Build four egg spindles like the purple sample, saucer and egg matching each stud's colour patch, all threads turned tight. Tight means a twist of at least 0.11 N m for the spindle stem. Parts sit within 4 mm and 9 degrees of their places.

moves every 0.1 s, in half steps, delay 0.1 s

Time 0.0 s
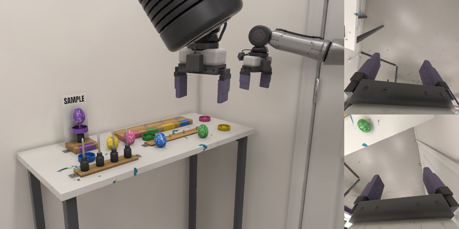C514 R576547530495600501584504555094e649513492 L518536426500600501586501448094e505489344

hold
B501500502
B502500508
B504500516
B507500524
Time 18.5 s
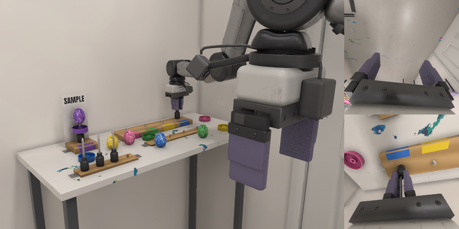C514 R506581588501600500440501420013e551525521 L529536330499600500573501569094e604489296

R500500503499380501500
R499500501500382500500e539484535
R500498500500382500500
R500498500499380501500
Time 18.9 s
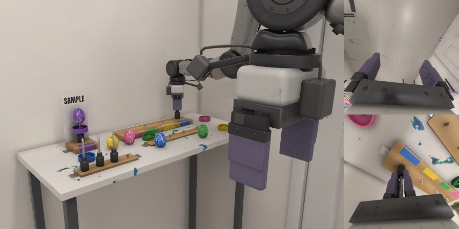C514 R506582588501600500524500403013e560522529 L529536330499600500573501569094e604489296

R501500501499382501500
R500500500500382500500e529474535
R499500499501382501500
R500500500499388501487
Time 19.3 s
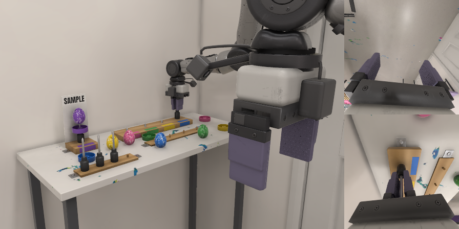C514 R506582588500600501591500458013e567516537 L529536330499600500573501569094e604489296

R501498501499430501500
R499498501500476500500
hold
hold
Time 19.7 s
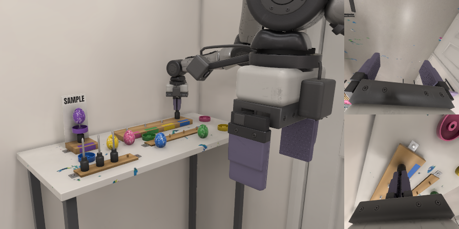C514 R506581589500600500599500488005e569513541 L529536330499600500573501569094e604489296

hold
R499502499500508500500
R499502499500550500500e491518478
R499502499500594500500
R499502499500616500500
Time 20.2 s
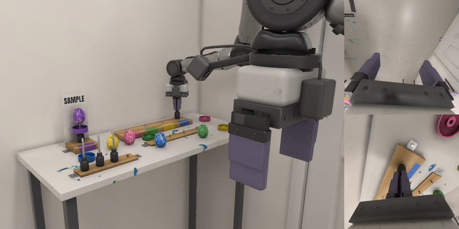C514 R506581589500600500593500464005e567516537 L529536330499600500573501569094e604489296

R499502499500620500500e470530455
R499502499500622500500
R500502497500622500500
R500502497500622500500
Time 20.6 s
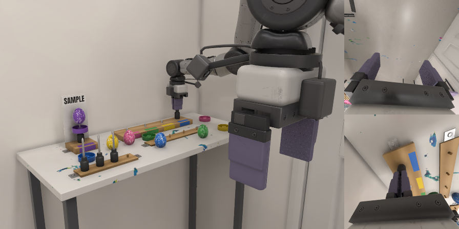C514 R506581589500600500542500409005e562520531 L529536330499600500573501569094e604489296

R500502497500620500500e455520457
R500502497500620500500
R500502497500622500500
R500502497500622500500
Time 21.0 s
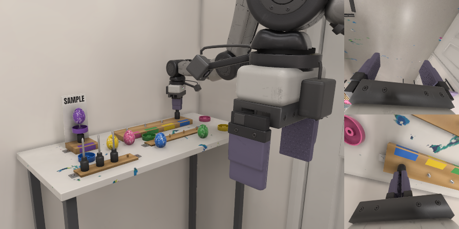C514 R506581589500600500456500410005e553524523 L529536330499600500573501569094e604489296

R500502497500622500500
R500502497500622500500
R499502496500622500500
R499502496500620500500e438496470
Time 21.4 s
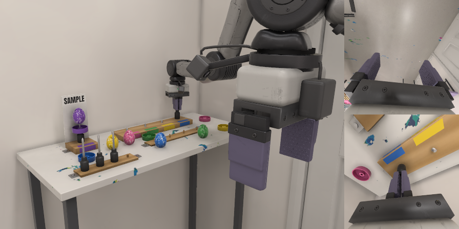C514 R506581589500600500402500478005e542525516 L529536330499600500573501569094e604489296

R499502496500622500500
R499502496500622500500
R499502496500612500510
R499502496500572500508
